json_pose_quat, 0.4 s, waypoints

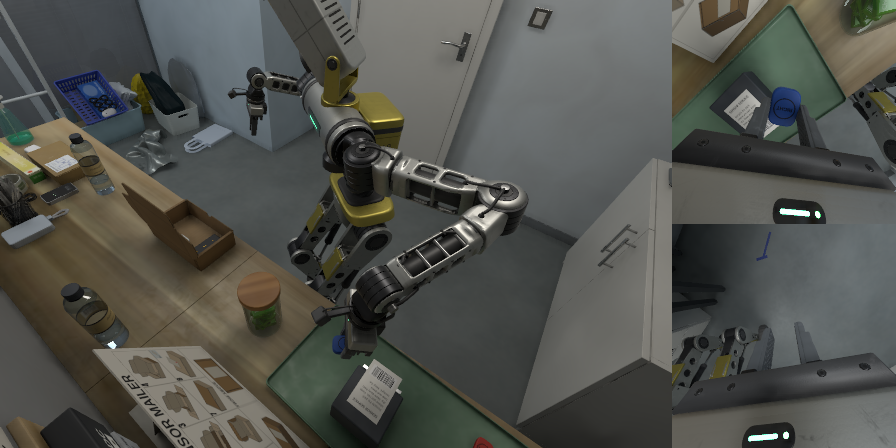R 243 -437 889, 17 -1 -98, 1 -100 1, 30. L 181 528 943, 16 -5 -99, -31 -95 -1, 37. Base. Camera 333 787 1602, -26 -64 -72, -95 31 7
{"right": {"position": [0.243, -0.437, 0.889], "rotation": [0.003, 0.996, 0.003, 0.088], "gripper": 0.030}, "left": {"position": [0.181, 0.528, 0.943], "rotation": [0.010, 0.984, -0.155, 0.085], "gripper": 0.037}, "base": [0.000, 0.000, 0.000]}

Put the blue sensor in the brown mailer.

{"right": {"position": [0.243, -0.437, 0.890]}, "left": {"position": [0.286, 0.418, 0.972], "rotation": [-0.003, 0.996, 0.015, 0.088], "gripper": 0.027}}
